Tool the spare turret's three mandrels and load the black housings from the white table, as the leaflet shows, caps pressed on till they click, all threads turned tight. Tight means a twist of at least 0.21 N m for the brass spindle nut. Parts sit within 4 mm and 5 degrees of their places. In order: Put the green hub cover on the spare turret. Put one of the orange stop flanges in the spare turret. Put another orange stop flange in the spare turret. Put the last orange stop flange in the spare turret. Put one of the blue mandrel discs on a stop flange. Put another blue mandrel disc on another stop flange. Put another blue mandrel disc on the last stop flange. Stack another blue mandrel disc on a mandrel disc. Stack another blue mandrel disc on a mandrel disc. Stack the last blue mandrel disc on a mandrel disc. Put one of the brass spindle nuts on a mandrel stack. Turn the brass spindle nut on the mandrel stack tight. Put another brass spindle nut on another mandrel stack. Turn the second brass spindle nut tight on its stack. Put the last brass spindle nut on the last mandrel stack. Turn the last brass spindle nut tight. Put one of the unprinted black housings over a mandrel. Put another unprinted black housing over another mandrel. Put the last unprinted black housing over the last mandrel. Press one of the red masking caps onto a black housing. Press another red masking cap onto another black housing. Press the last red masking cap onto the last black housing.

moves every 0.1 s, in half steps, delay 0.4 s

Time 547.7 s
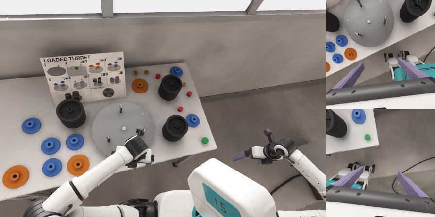C562 R659735301500600500600500496128e701661239 L513727291500600500600500496128e458659240

hold
B499500503
B497500512
B495500525
B492500537
R497500501 L498500499 B489499548
L499500497 B487499557
B485499565
B484499571
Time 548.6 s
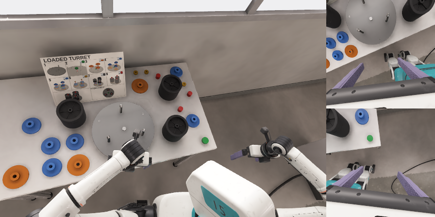C562 R655735304500600500600500501128e700661242 L510727286500600500600500501128e457659235

B484499574
B483499576
L500500500 B483499575
B484499573
B485499568
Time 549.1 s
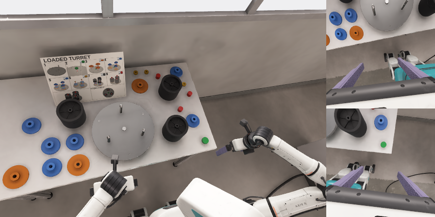C562 R635735312500600500597500525128e694660262 L498727260500600500597500524128e458660200

B486499562
B488499553
B491500543
B493500532
L499500502 B495500520
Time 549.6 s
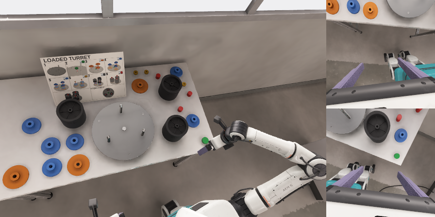C562 R610735315500600500587500550128e679660283 L492727228500600500587500550128e470660158

R502500501 B499500508
L501500503 B507500503
B519500505
B532500509
R497502503 B543500512
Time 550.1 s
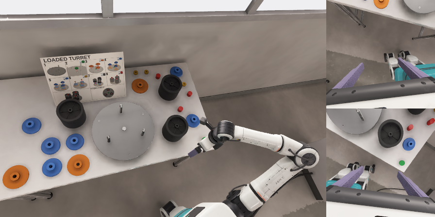C562 R598735314500600500579500561128e670660293 L492727212500600500580500561128e482660138

B552501515
B558501517
B562501518
B563501519
B560501518
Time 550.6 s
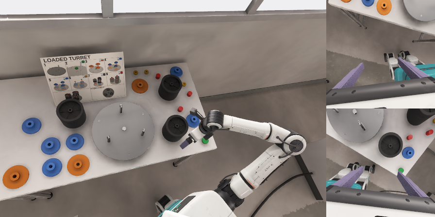C562 R585735327500600500578500563128e660661305 L483727222500600500578500563128e476659146

B554501516
B546501513
B537501511
B525500507
B512500503
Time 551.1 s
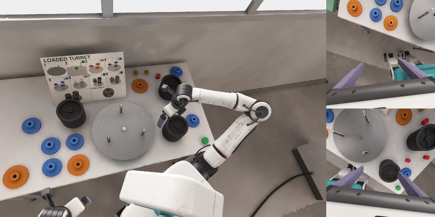C562 R556735353500600500573500568128e632661336 L460727241500600500573500568128e459659164

B503500496
L503498497 B502500483
B506500468
R500502504 B511499454
R501502503 L499500504 B514499443
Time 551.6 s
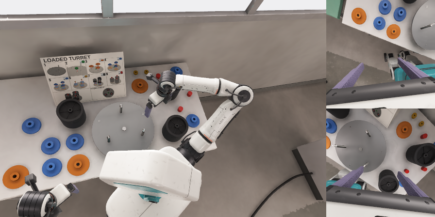C562 R542735363500600500571500570128e616661351 L450727250500600500571500570128e449659174

L501500503 B515499435
B515499430
B516499429
B515499431
B514499437
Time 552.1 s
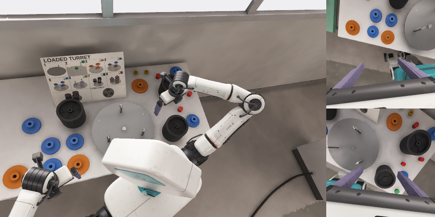C562 R558735365500600500581500558128e627661343 L448727268500600500582500558128e437659190

B512500445
B509500457
B506500471
B503500486
R498500499 L499500497
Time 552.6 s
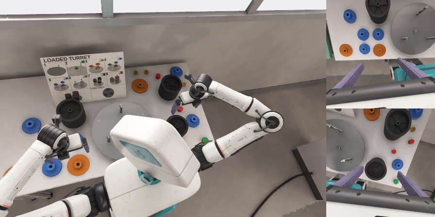C562 R581735364500600500594500535128e643661325 L451727298500600500594500535128e421659227

hold
hold
hold
hold
R500506500e500506500 L500506500e500506500
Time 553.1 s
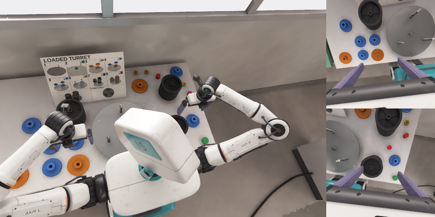C562 R588735363500600500596500528128e647661317 L453727306500600500596500528128e417659241

R500520500e500522500 L500520500e500520500
R500538500e500536500 L500538500e500536500
R500548500e500544500 L500548500e499544502
R500548500e502544501 L500548500e497544501
R500542500e502542501 L500542500e500542500
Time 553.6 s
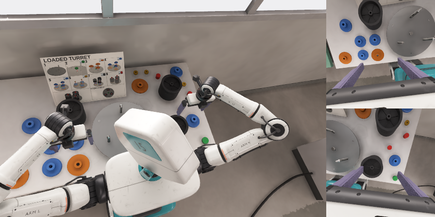C562 R588736363500600500596500528128e647661318 L453728306500600500596500528128e416660240

R500530500e499538497 L500530500e503538499
hold
hold
R500500500
hold
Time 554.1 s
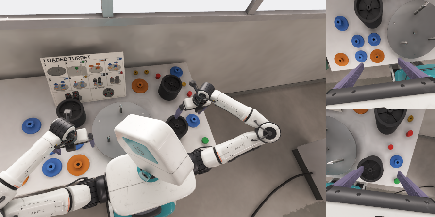C562 R588748363500600500596500528128e647672318 L453740306500600500596500528128e416671240

hold
R500490500
R500478500
R500462500
R498450499
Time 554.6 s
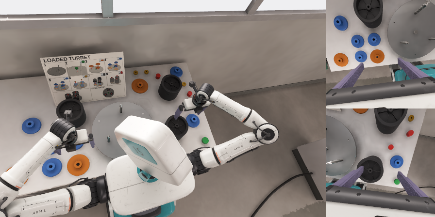C562 R588749363500600500596500528128e647675317 L453741306500600500596500528128e416673240

R500456500
R500472500
R500488500
hold
R500500500
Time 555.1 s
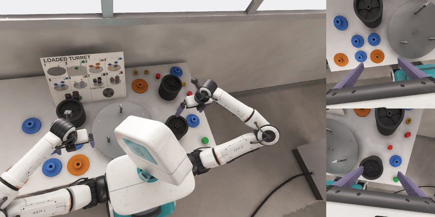C562 R588740363500600500596500528128e646673316 L453741306500600500596500528128e416673240

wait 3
R504498501499502502500
R508496503501504503500
R509496503502506505500e509506486
R513496505502508507500e511506483
R515494506502510507500
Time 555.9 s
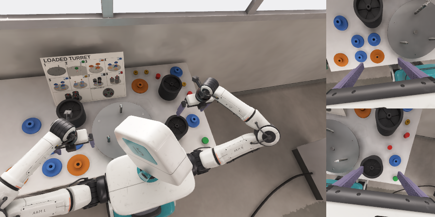C562 R588737363500600500596500528128e646672315 L453741306500600500596500528128e416673240

R519492507501512509500
R521492506500514511500e521522482
R523494506500514513500e521520478
R523494506501514513500e524526477
R523494506501516515500e525532479
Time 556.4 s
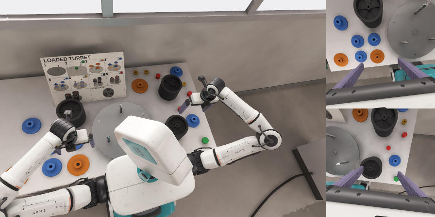C562 R591736364494600502598506521128e649674312 L453741306500600500596500528128e416673240

R523496506500516517500e524536481
R521498506498516518500e525540484
R519500507497514520500e524544487
R516504508497512520500e523548489
R512506509497512520500e521550495
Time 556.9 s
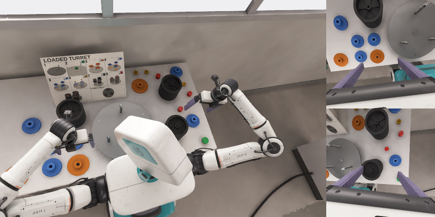C562 R597734366480598504598520507128e656682306 L453741306500600500596500528128e416673240

R507506509496510522500e519554501
R501508509495508524500e517558506
R494510511494506523500e512554513
R487510512492502521500e509554522
R483510513493500519500e505556534
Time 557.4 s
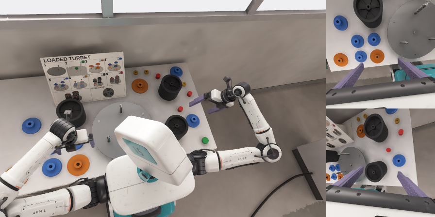C562 R601735368461592505592539494128e662695303 L453741306500600500596500528128e416674240

R476508514493498519500e501552539
R469508514492494516500e496540539
R463506514493492514500e493534547
R458504515492490510500
R456502516493488508500
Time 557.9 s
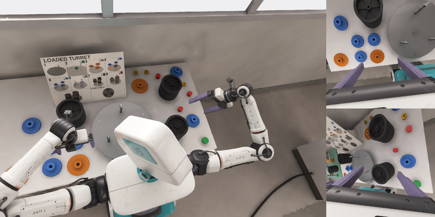C562 R598737371443582501581557489128e666711308 L453741306500600500596500528128e416673240

R457502514494488504500e481510553 Le500498500
R455500513496488500500e478496547
R450498514497486497500e474486554 Le499498502
R454502515499486491500e471482551
R463502514500488487500e470474547
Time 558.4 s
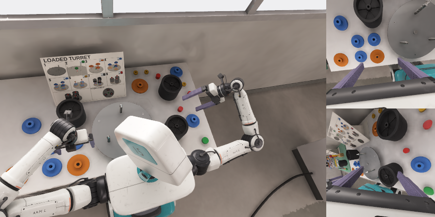C562 R588738375435575489576565491128e663720321 L453741306500600500596500528128e417674240

R468502512501488485500e470464542
R472502513502490484500e469460538
R479502516503492480500e469456533
R487502517506494477500e469452527
R495500519507496475500e469448521
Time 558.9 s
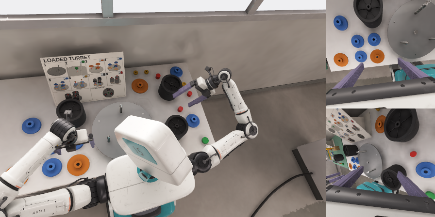C562 R576738379442579480581559499128e655716335 L453741306500600500596500528128e416673240

R501498520507498475500e472446511
R508494520509500476500e475444504
R516492521511502476500e477446498
R522488521510504478500e479448494
R525486520508506477500e479452492
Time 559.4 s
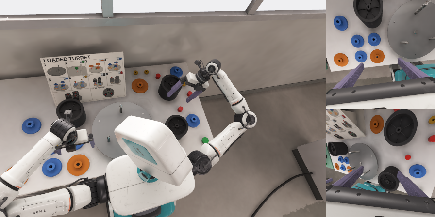C562 R572739384462590480591540507128e646704344 L453741306500600500596500528128e416673240

R527484519509506480500e480454491
R527482519509506480500e483458487
R528480517509508482500e486462486
R527480514508508484500e487466484
R526482512507506488500e488472485
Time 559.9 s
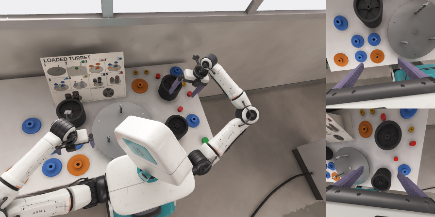C562 R577736389482598489598519507128e640689343 L453741306500600500596500528128e416673240

R523484508506506489500e492476486
R519486507505504491500e493480489
R513490505505504493500e495486492
R509494503e496492494
R506496502501500498500
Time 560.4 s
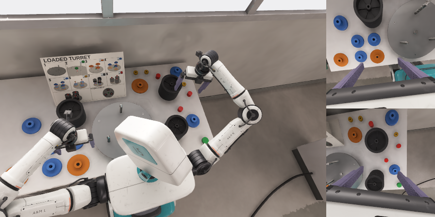C562 R585731393495600497600505501128e636680340 L453741306500600500596500528128e416674240

R502498501501500498500 L500500500
hold
hold
hold
R510512495e516516502
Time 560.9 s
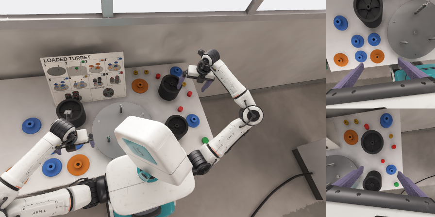C562 R588729394500600500600500499128e635676337 L453741306500600500596500528128e416674240

R523524489e533536502
R541542481499498502500e553558496
R556558474500496500460e561568484
R563566468500496500460e564580477
R562566465500498500460
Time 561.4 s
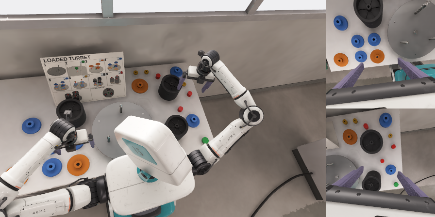C562 R589730393500600500600500499128e636677338 L453741306500600500596500528128e416674240

R561566461498498499500
R558566458498496499500
R553566454498496499460
R550566450498496499476
R546568444
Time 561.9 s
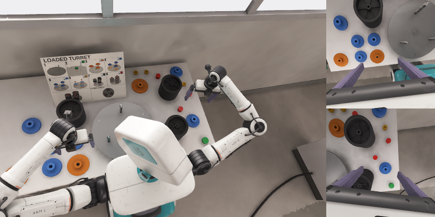C562 R605746385500600501600500501123e652696332 L453741306500600500596500528128e416674240

R543568441500498500500e523588436
R537566439500496500500e515574429
R534566436e513556418
R532566437499498497500e508538415
R529560438499498497500e504522414
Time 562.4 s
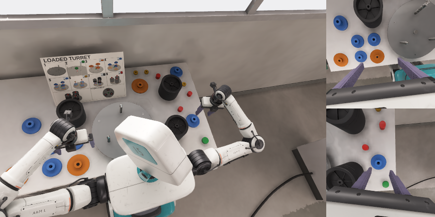C562 R618765372499600500600501504066e663720319 L453741306500600500596500528128e416674240

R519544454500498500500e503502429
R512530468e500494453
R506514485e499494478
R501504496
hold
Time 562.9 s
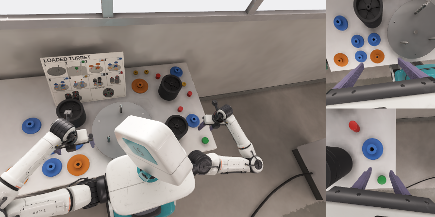C562 R627782355500600500600500507066e667735296 L453741306500600500596500528128e416673240

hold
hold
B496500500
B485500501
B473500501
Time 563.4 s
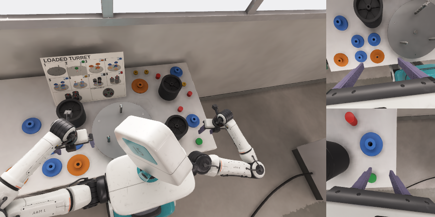C562 R628785352500600500600500507066e667734289 L453741306500600500596500528128e416673240

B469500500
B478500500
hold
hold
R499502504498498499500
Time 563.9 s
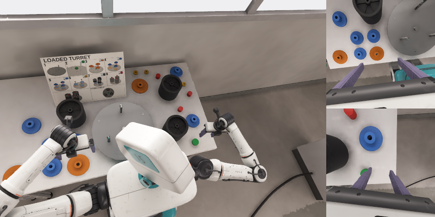C562 R630785345500600500600500507066e668734284 L455741298500600500596500528128e418673234

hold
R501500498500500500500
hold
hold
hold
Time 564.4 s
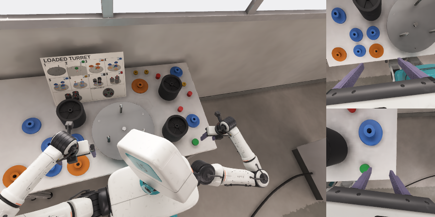C562 R631785342500600500600500508066e670734279 L456741295500600500596500528128e420673229

R496498499502514501500
R492496499503530499500e503484499
R485492499504554500500
R479490499507574498500
R477488498508584496500
R475488497508586496500e501496520
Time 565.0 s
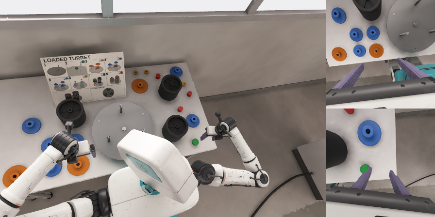C562 R631785342500600501600500500066e670734279 L456741295500600500596500528128e420673229

R478488496506586496500e503498527
R478488496506586496500e501488537
R479488494505584493500e500484547
R479490494503584492500e496480556
R479494494503584492500
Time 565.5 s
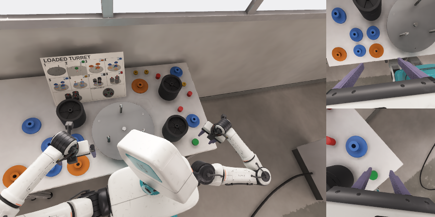C562 R625782341505600506576500435066e670731281 L456741295500600500596500528128e420673229

R479498492500584494500
R478506490500580494500
R479514492500574494500
R485522494500554496500
R492526497499532497500
